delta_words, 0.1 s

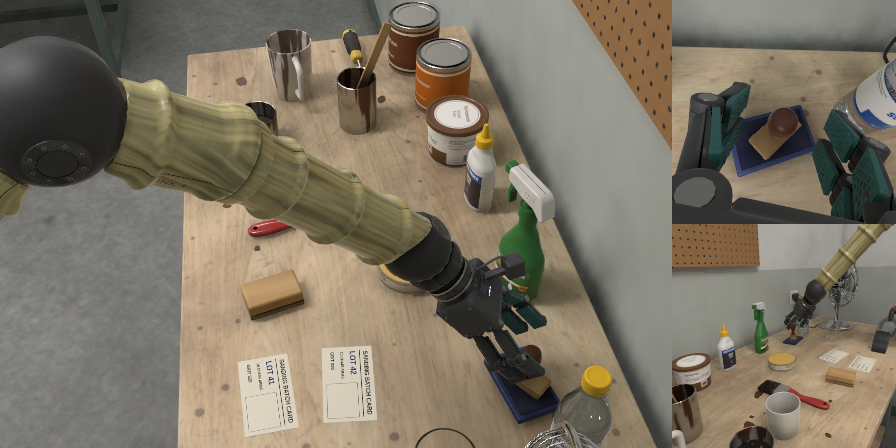R 215 866 595, 65 75 -14, -22 1 -98, 70. Camera 965, -3 72 69, 100 5 0

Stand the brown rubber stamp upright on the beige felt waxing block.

R left 6 up 8 tipaway 0
